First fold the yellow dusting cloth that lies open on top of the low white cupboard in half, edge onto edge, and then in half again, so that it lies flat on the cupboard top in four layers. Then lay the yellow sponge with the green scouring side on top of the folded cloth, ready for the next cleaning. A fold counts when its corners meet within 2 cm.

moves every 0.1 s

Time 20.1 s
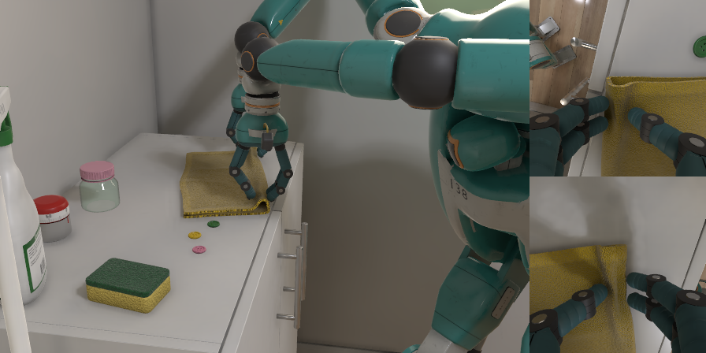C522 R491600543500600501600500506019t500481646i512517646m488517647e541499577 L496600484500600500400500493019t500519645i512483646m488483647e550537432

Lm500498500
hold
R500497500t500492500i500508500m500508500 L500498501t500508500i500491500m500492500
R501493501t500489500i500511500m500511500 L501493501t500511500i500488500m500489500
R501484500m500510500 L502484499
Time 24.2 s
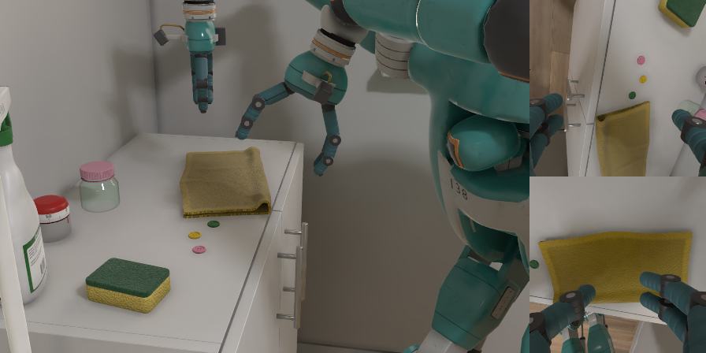C522 R469566512500600500490500600044t500469646i512530647m488530647e515510569 L505568450460591506408460500110t500564646i512438647m488437647e559517379

R511534499
R513541499e503502503
R513543499
R512541499499500500500
R510537500
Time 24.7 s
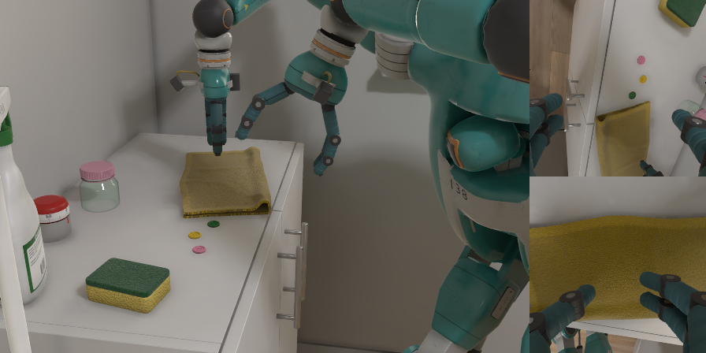C522 R475588512500600500491500600044t500469646i512530647m488530647e516510570 L505568450460591506408460500110t500564646i512438647m488437647e559517379

R507533499
R503530499
R501527500
R501520501
R500512500
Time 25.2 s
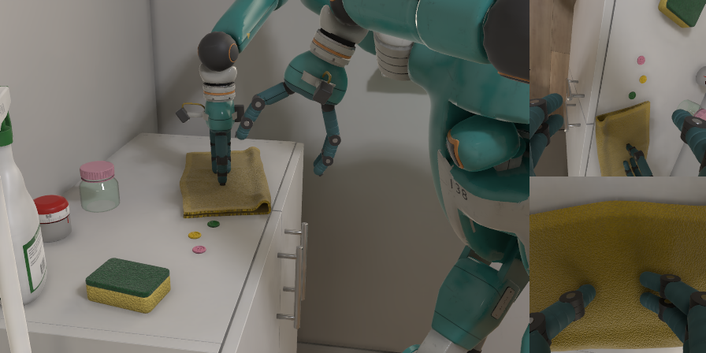C522 R476601511500600500491500600044t500469646i512530647m488530647e513512569 L505568450460591506408460500110t500564646i512438647m488437647e559517379

R500506500
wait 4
R500502500
hold
Rt500505500i500495500m500495500
hold
Rt500505500m500495500
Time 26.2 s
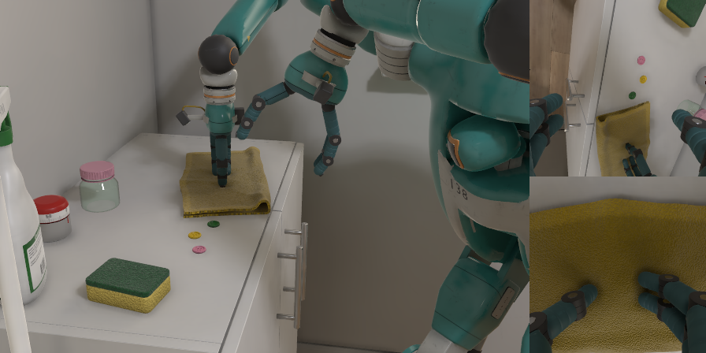C522 R476602511500600500491500600039t500472646i512527646m488527647e512513568 L505568450460591506408460500110t500564646i512438647m488437647e559517379

R500502500t500505500i500496500m500495500
Rt500505500i500496500m500495500
Rt500505500i500496500m500495500
Rt500505500i500496500m500495500
Rt500505500i500496500m500495500
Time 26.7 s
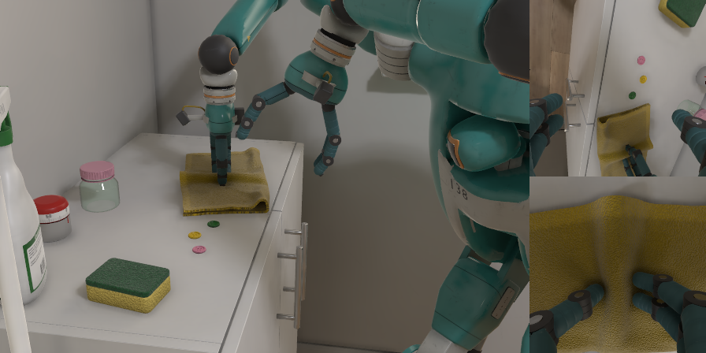C522 R476602511500600500491500600027t500478646i512522646m488522647e512513568 L505568450460591506408460500110t500564646i512438647m488437647e559517379

Rt500505500i500496501m500495500
Rt500505500i500496501m500495500
R500503500t500505500i500496500m500495500
Rt500505500i500495500m500495500
R500502500t500505500i500495500m500495500
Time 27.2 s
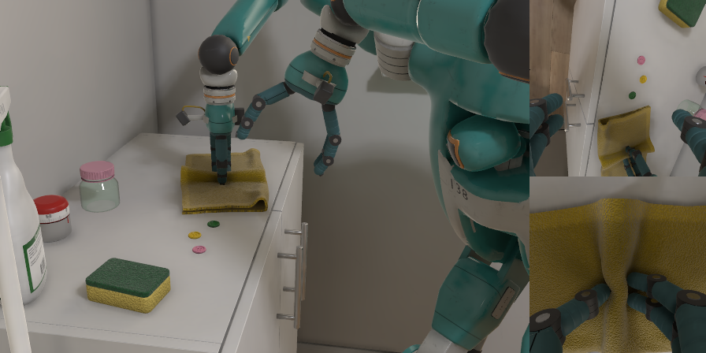C522 R476602511500600500491500600016t500484646i512517646m488516647e512513568 L505568450460591506408460500110t500564646i512438647m488437647e559517379

Rt500506500i500495500m500495500
Rt500501500i500495500m500494500
Rt500501499i500494499m500494499
Ri500494499m500493499
R500502500i500493499m500497499
hold
Rt500504499i500498499m500496499
Rt500507498i500496498m500494498
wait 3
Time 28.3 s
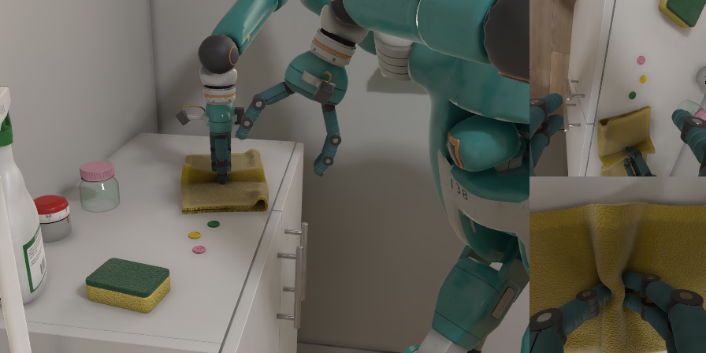C522 R476602511500600500491500600011t500484646i512513647m488512647e512512568 L505568450460591506408460500110t500564646i512438647m488437647e559517379

R500497499
R500492498
R499483496
R498473494
R498462491
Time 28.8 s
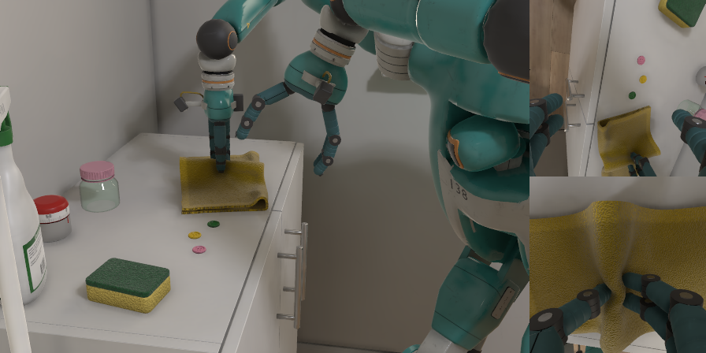C522 R476593509500600500491500600010t500485646i512512647m488511647e513511569 L505568450460591506408460500110t500564646i512438647m488437647e559517379

R498456489
R497454486
R496454483
R496455480
R496458479
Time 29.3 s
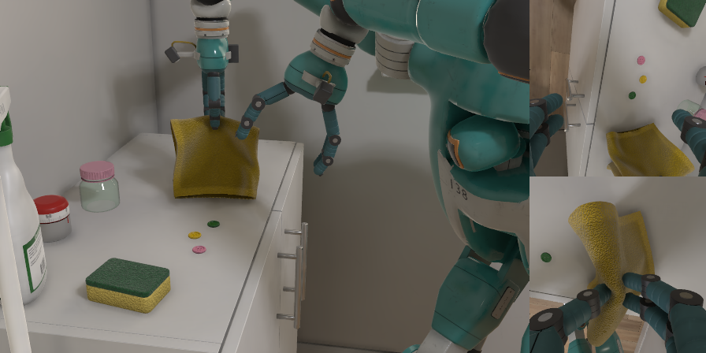C522 R475571502500600500491500600010t500485646i512512647m488511647e511512567 L505568450460591506408460500110t500564646i512438647m488437647e559517379

R496466478
R496476479
R497486483
R498492488
hold
